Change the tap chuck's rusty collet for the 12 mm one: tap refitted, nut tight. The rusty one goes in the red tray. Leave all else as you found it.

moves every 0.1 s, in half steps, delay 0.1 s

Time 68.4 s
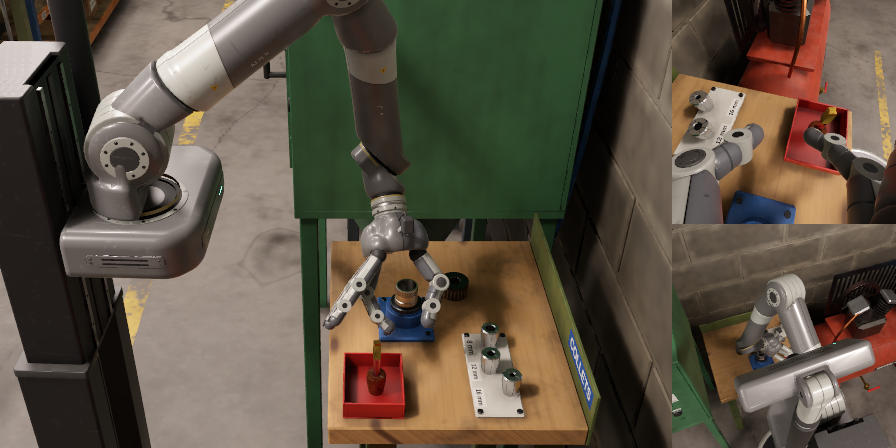C535 R526730513515568428402500479044t500465676i530624658m500532678r470624657e494592532

R598498512498472499500e510514506
R598502510498472499500e513518501
R590516503497474497500e519526501
R576532499499480496500
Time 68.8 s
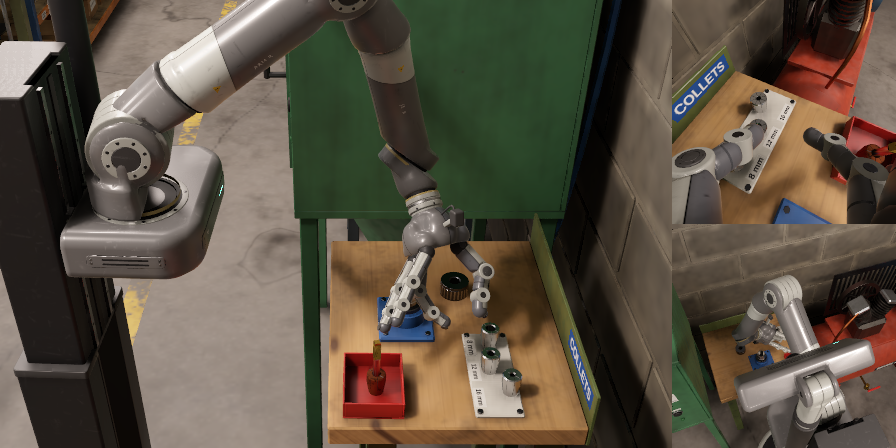C535 R548730516530566431409500460044t500465676i530624657m500532678r470624657e495595534

R548540494499488498500
R520538491
R505524495
hold
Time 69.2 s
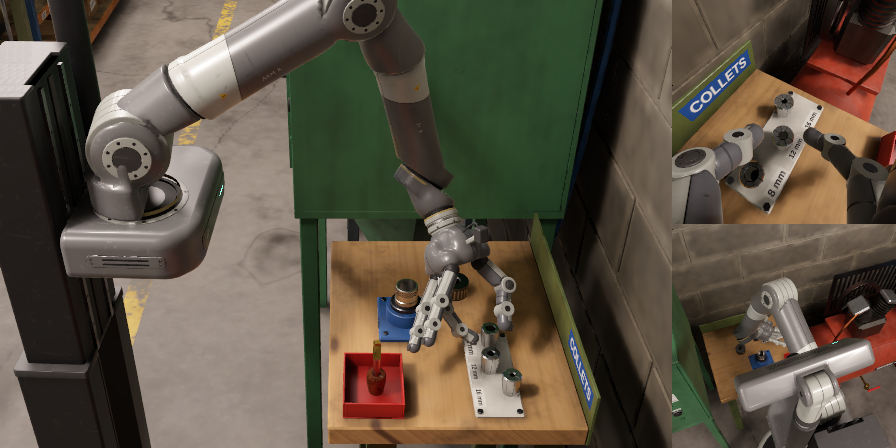C535 R556738515535566433412500453044t500465676i530624657m500532678r470624657e500602535

R499500498500498500500
hold
R499502498
R501512496
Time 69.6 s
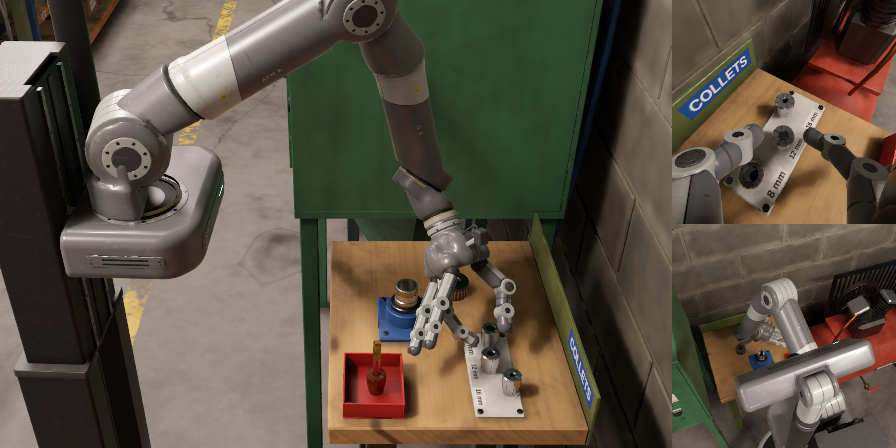C535 R557738515536565433412500452044t500465676i530624657m500532678r470624657e501603535

R504524493
R506530490
R504532491t500505500m500495500
R502528493t500512500m500488500
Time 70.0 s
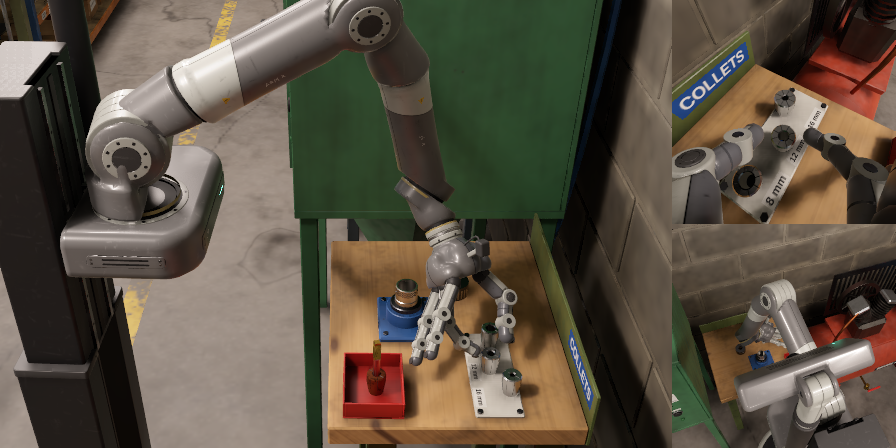C535 R557744513536565433412500453044t500465676i530624657m500532678r470624657e503607535

R503524495t500507498i500498501m500491498r500499501
R503514497t500503500i500501500m500497500r500501500
R499504498t500502499m500497499
Rt500511497i500497503m500484495r500497503
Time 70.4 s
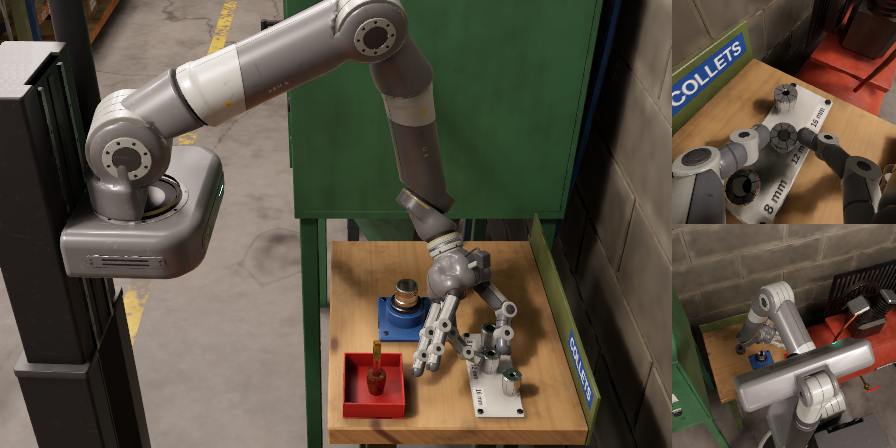C535 R558748512536565433412500453030t500472676i530624657m500525678r470625657e505611535

Rt500520494i500493506m500471489r500493506
Rt500524491m500466485r500491508
Ri500492506r500491507
R500496500t500521492i500492506m500468486r500492506
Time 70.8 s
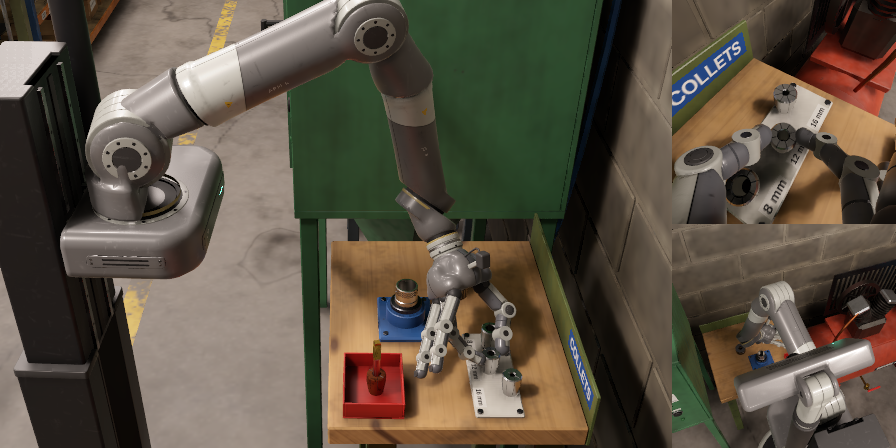C535 R558748512536565433412500452024t500474675i530618662m500522677r470618663e505611535

R498474501500498500500i500492506m500469486r500492506e491478490
R493452506t500520492i500492505m500470487r500492505e480458489
R475442523502494499500i500492505
R456442545500490500500i500492505r500497502
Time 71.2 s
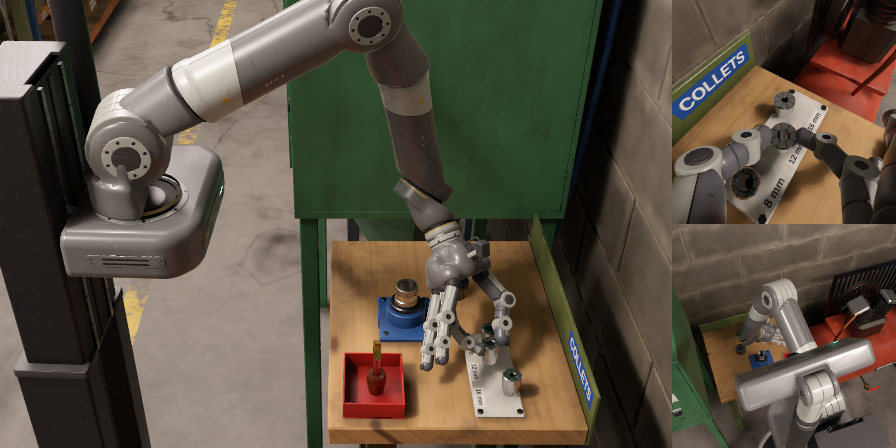C535 R557741513537566434413500451025t500474675i530609669m500522677r470608670e503606534

R443450558500488500500i500492505m500471488r500495503
R438460564500486500500t500519493i500492504r500495503
R438464562498486501500r500497501
R438464562498486501500i500496502r500498501e465466526
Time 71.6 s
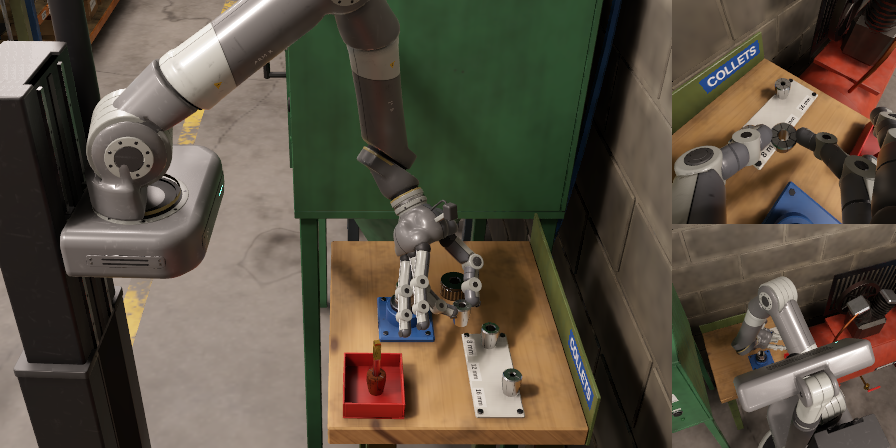C535 R544731526544566439419500442025t500475675i530599674m500523678r470602673e494594539

R436464564500486500500i500496502r500498501
R435466560500486500500r500496502
R438474557500486500500
R448488553500488500500
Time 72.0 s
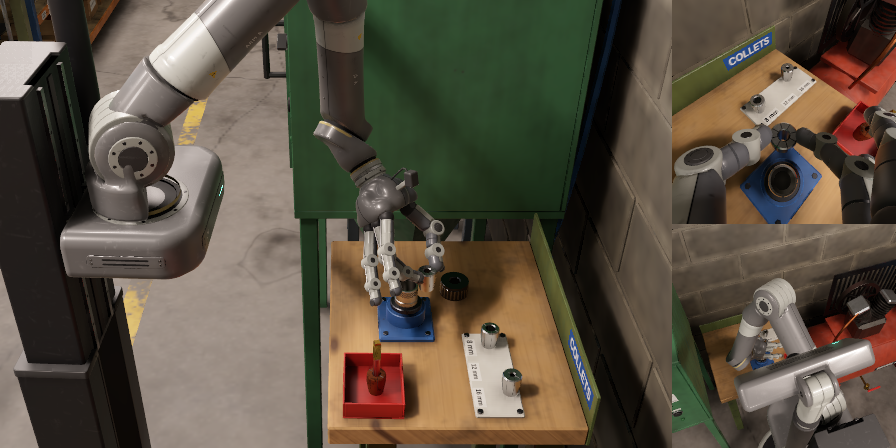C535 R530723540551566444426500433025t500475675i530595676m500523678r470600675e486586544

R467508533500492500500
R487524512r500498501
R499520502
hold
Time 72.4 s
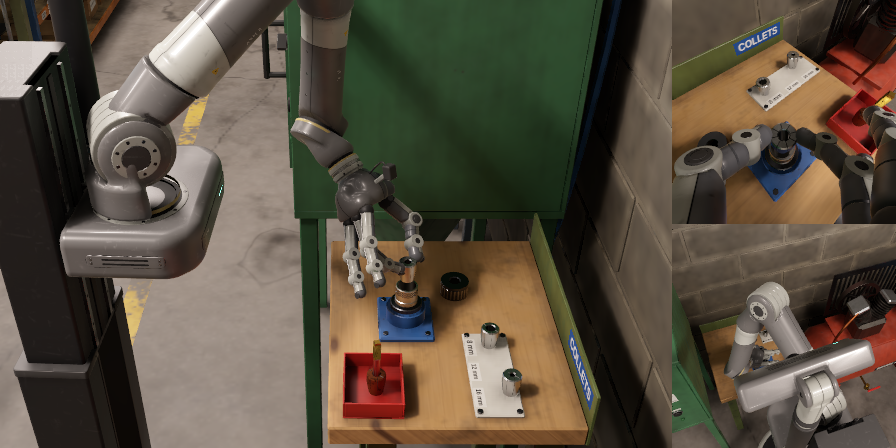C535 R524726546554566447429501429025t500475675i530595677m500523678r470598675e484586550

hold
hold
R500512500
R500526500
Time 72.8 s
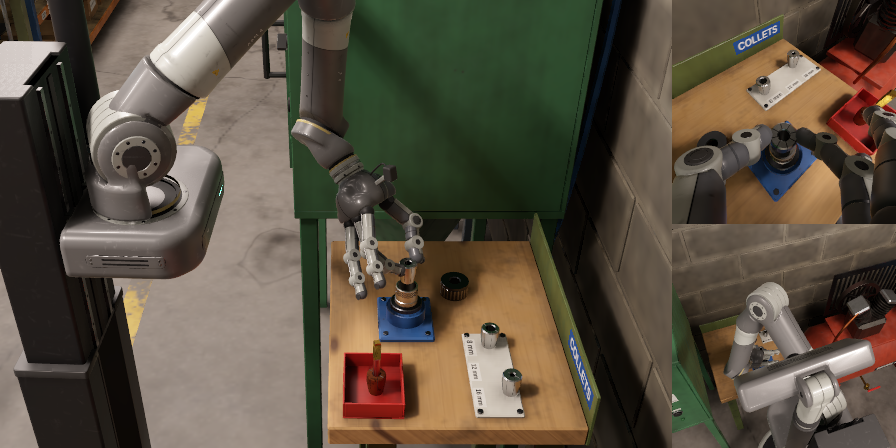C535 R524726546553566447429501430025t500475675i530595677m500523678r470597676e485587550

R500530500e523528509
R498528501e522528507
R499524498
R500520500
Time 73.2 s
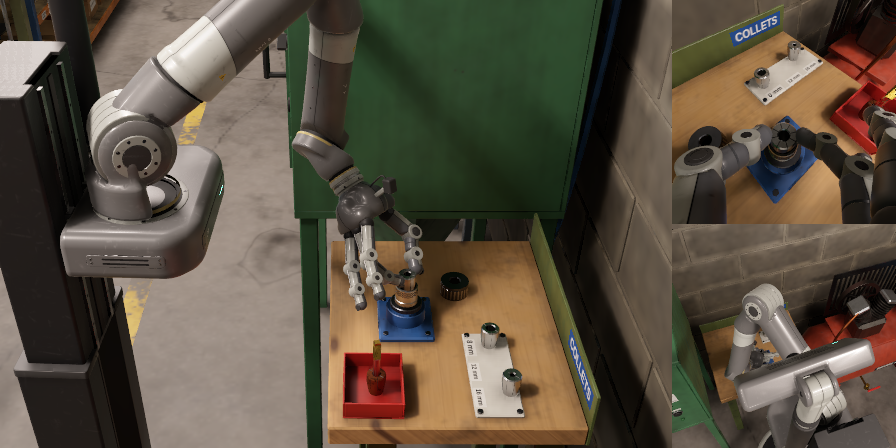C535 R524733546553566447429500430025t500475675i530595677m500523678r470597676e489593552

R500512500
hold
hold
Rt500514495m500478491
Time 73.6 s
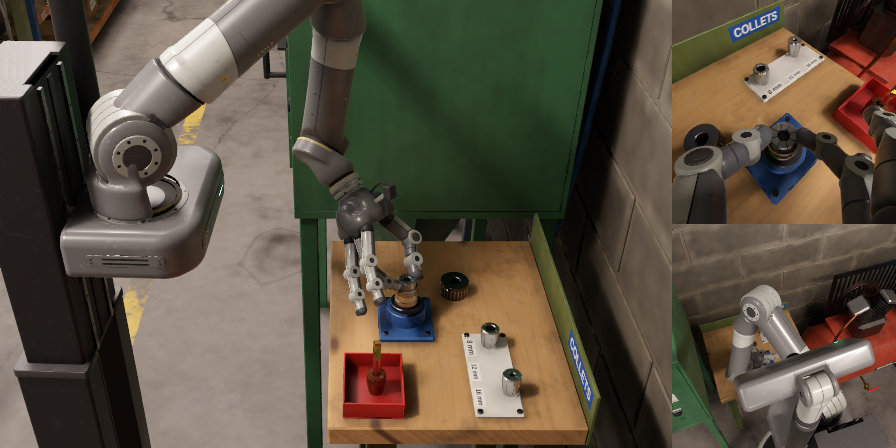C535 R524735546553566447429501430025t500475675i530595677m500523678r470597676e491595554

R500500500t500505499m500492498
R500500500500498500500t500499500m500501500
R498498501t500498500m500502500
R496490501t500497500m500503500
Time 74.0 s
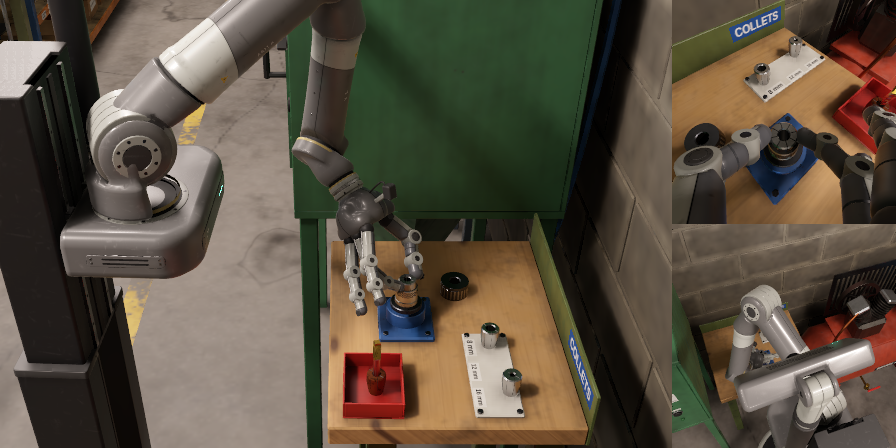C535 R524735546554566447430500429028t500473676i530595677m500524678r470597676e491595553

R494478500500504500500t500496500m500503500
R486466487498512501500t500492500i500515492m500507500r500513492
R479462468498522499500t500501500i500530480m500499500r500528481
R475476443498534499500t500505499i500526483m500493498r500524484
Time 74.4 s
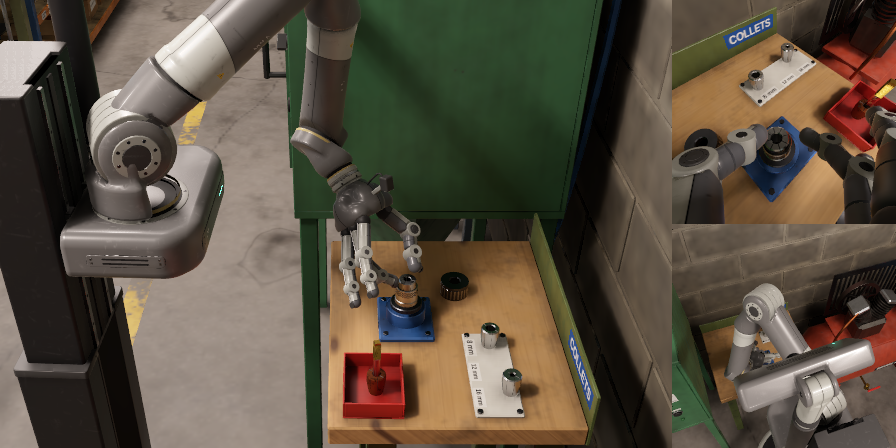C535 R522729544551565443425500433038t500468676i530601673m500529678r470602673e488591552

R473494420498544499500t500503500i500518487m500497500r500517487e513500462
R474502408498548499500t500505499i500505496m500493498r500505496
R476502407498548499500t500510497i500496503m500486496r500496503
R474502410496546499500t500501501i500501499m500501501r500501499
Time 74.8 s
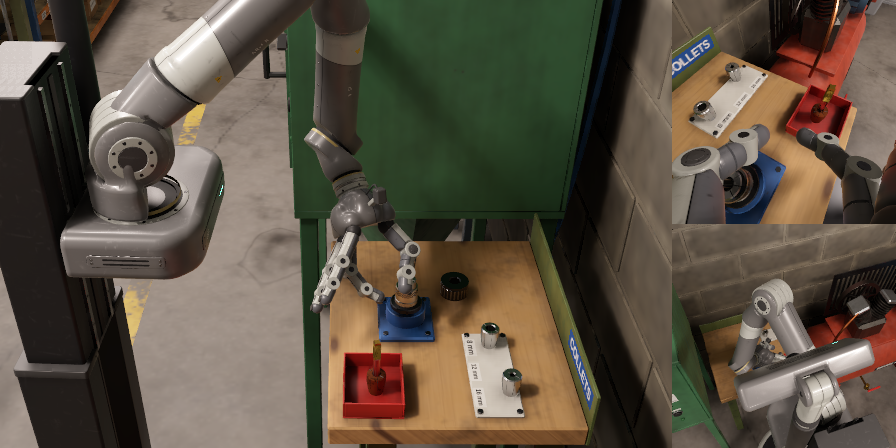C535 R516728526530564429408501461027t500472675i530623659m500523677r470624658e489590545

R475504413496544501500t500498501
R481512426498536501500i500509492m500509503e521516455
R489522443498526501500i500505496
R492526463498514501500
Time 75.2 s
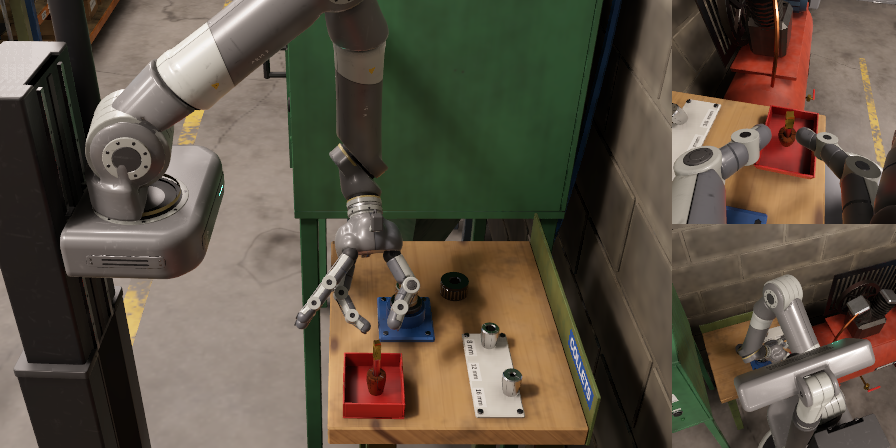C535 R510730508508562422400500490028t500473676i530623658m500524678r470624658e493592535

R497524480498506501500m500501500
R498514494
hold
R500500500
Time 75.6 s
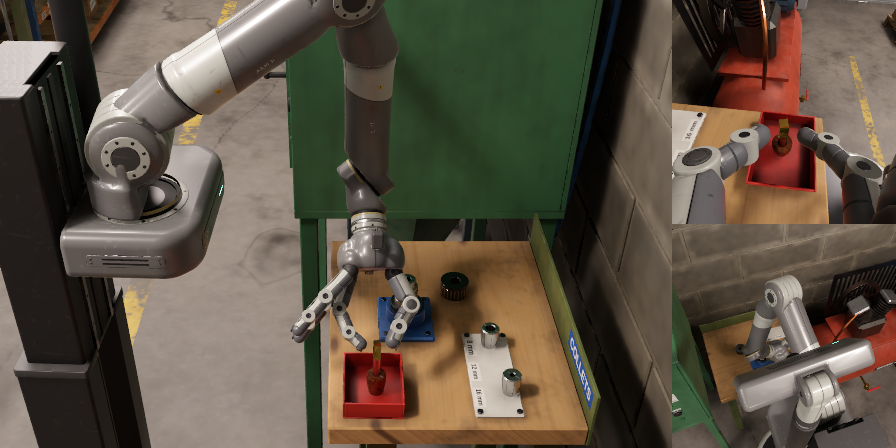C535 R510734504504561421400500495030t500472676i530625657m500525678r470624657e497596533

hold
R500502500
R501514496
R502526491
R503530489
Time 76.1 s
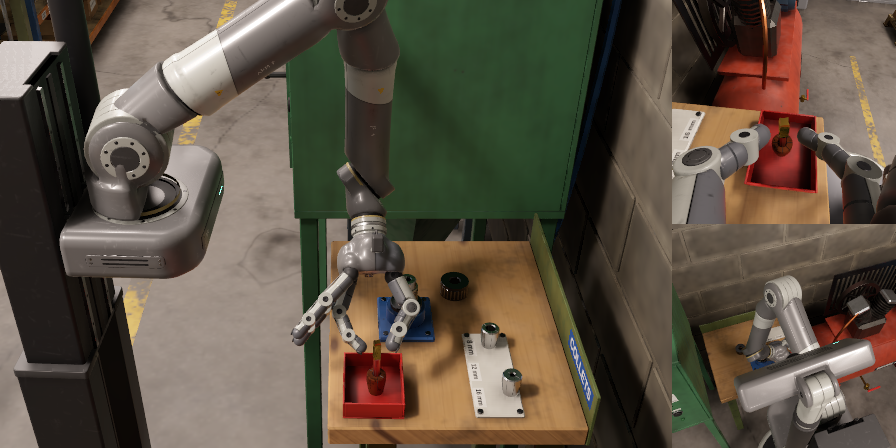C535 R510736504504561421400500495030t500472676i530625657m500525678r470624657e498598533

R503530489t500504500m500496500
R501528489t500505500m500495500
R500522492m500495500
R501512496t500505500m500495500
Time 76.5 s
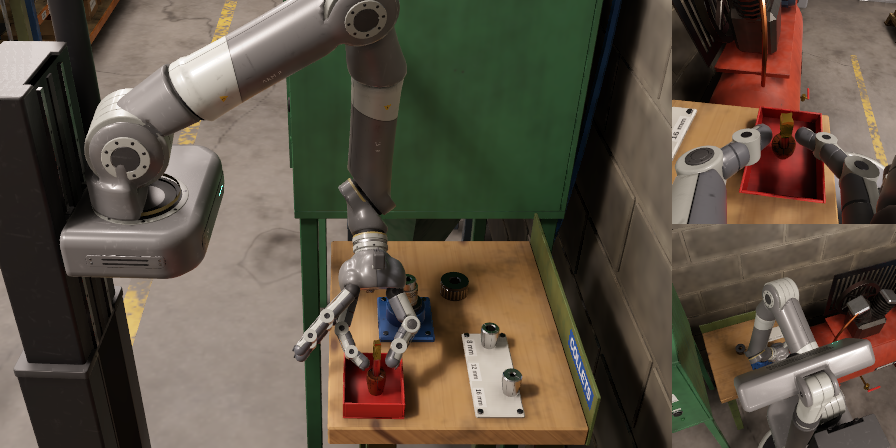C535 R510742501504561421400500495023t500475676i530625657m500522678r470624657e501603533

R499504498502498499500t500505500m500495500
Rt500505500m500495500
Rt500505500m500495500
Rt500505500m500495500
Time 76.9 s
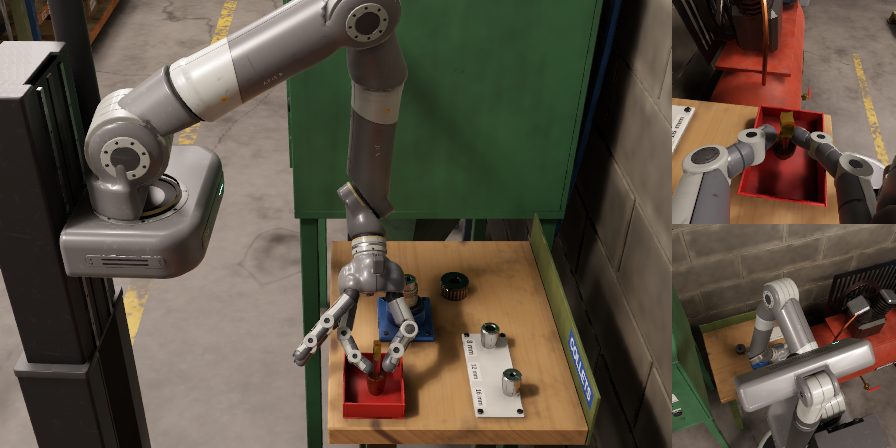C535 R510743501505562422400500494013t500481676i530625657m500517678r470624657e502604533

Rt500505500m500495500
Rt500501500m500498499
Rt500508497i500497503m500486494r500497502
R500496500t500515493i500493506m500474487r500493506
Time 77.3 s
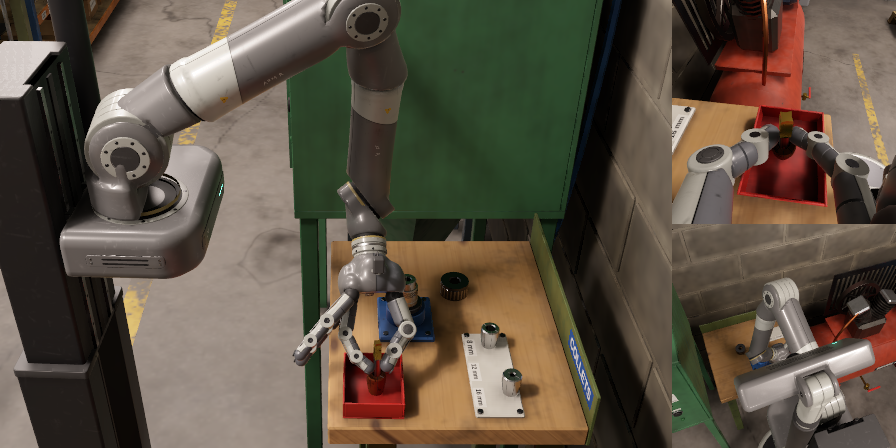C535 R510743501505562422400500494008t500483676i530625657m500515679r470624657e502604533

R500472500t500522489i500493506m500466481r500492506e485476491
R501442504500498500500i500492506m500468482r500492506e468450490
R504420515500494500500i500492506m500467482r500492506e452430498
R508416531500488500500t500521490i500492506r500492505e444428508
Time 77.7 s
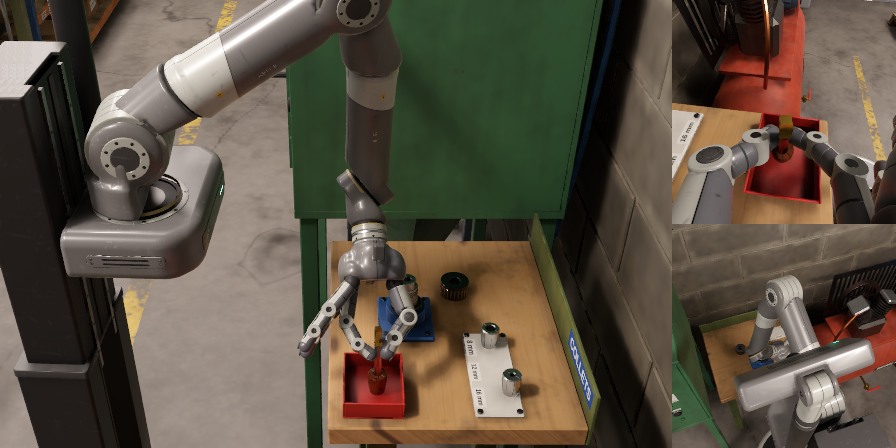C535 R510735502506562422400500493004t500485675i530617664m500513677r470615664e498599531

R517430558498480501500i500492505r500492505e451446525
R525452580498472501500i500492505r500492505e465466540
R528464592499466502500i500492505r500492505e472478544
R529468594499466502500i500492505r500492504
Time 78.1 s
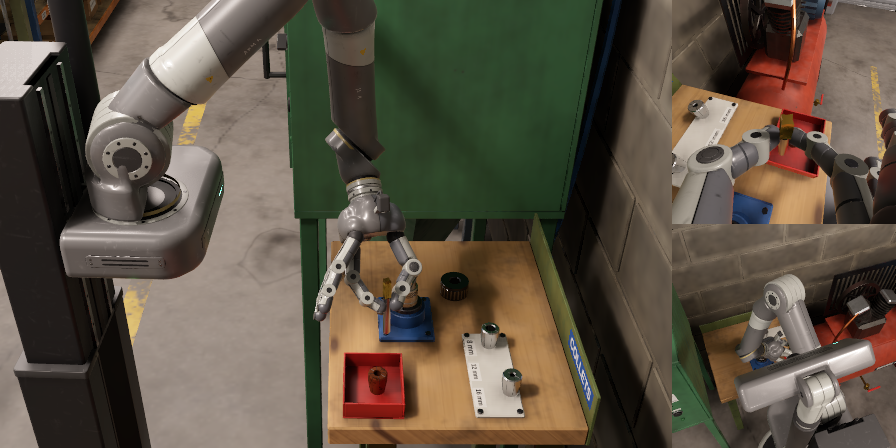C535 R515721516519562424403499475004t500485675i530607670m500513677r470606670e488586536

R528470592498466501500i500492504r500491504
R530472591500466500500i500495502r500492504
R529478588501468502500
R525488578499470502500i500496502
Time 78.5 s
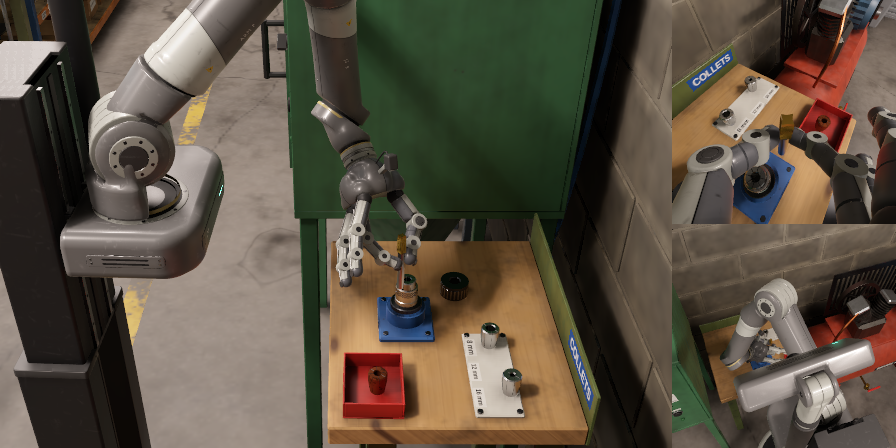C535 R522714537538562431413498451004t500485675i530598675m500512677r470596675e482582545

R515508550500480500500
R508526523500490500500e520522511
R503522505
hold
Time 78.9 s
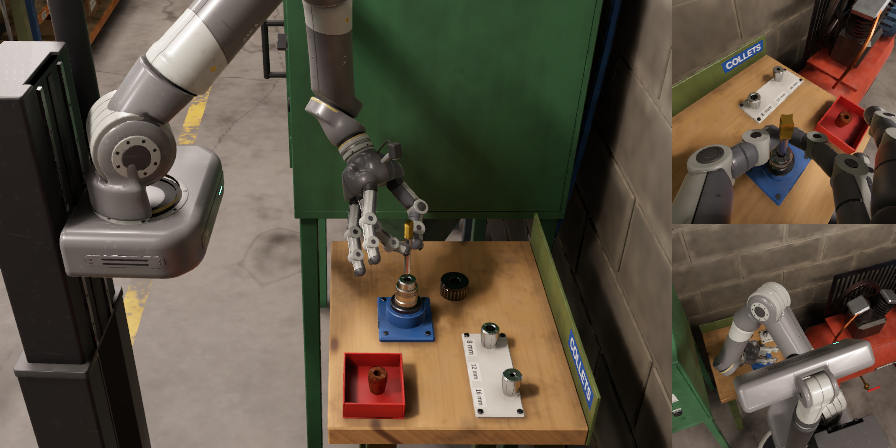C535 R525717546545562436420496440004t500485675i530595676m500512677r470594676e482584550

hold
hold
R501506496502500499500
R500512494502500501500
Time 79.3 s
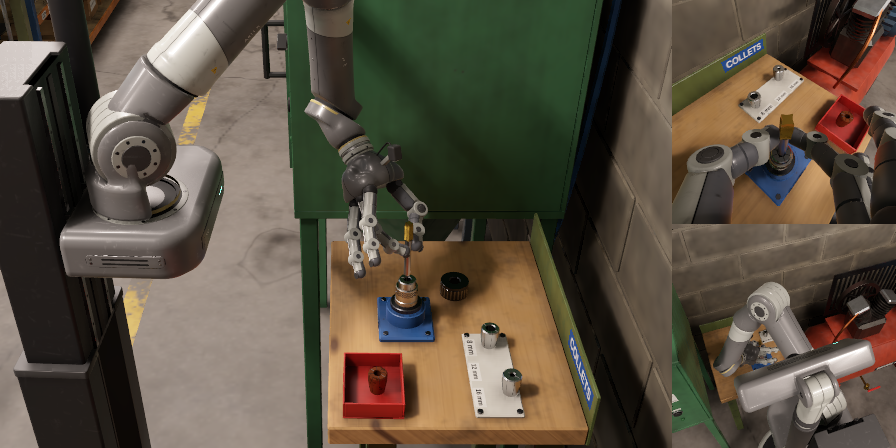C535 R525717546546562436420497440004t500485675i530595677m500512677r470594676e483585550

R499516496
R499520498
R500530500
R500538500
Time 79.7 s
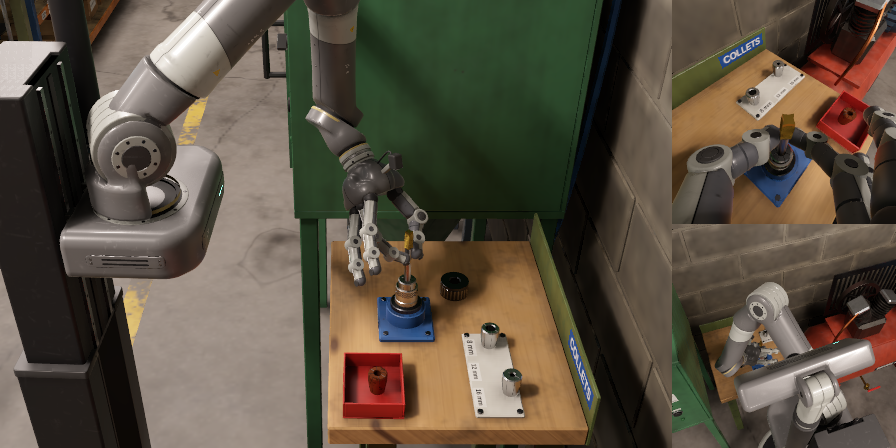C535 R525722545545563437420497440004t500485675i530595677m500512677r470594676e485587551

R500536500
R500530500
R500518500
hold
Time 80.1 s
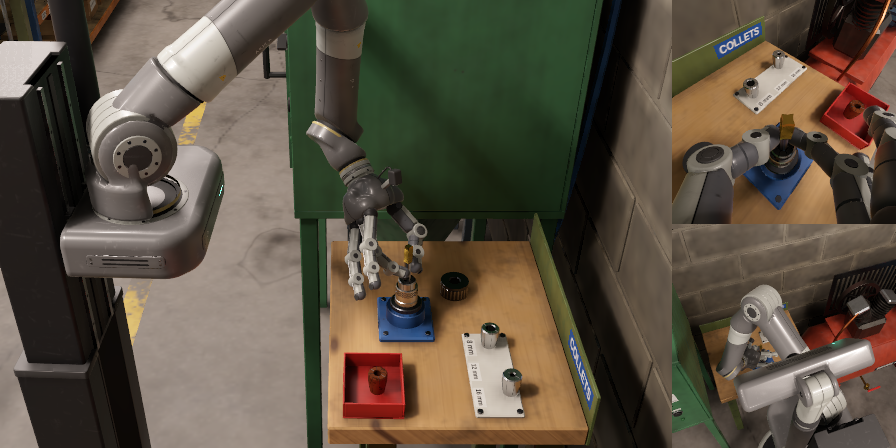C535 R525729545545563436420497440004t500485675i530595677m500512677r470594676e489593554

hold
Rt500516493m500475488
Rt500505498m500491497
R500500500500498500500t500499500m500501500
R498498501
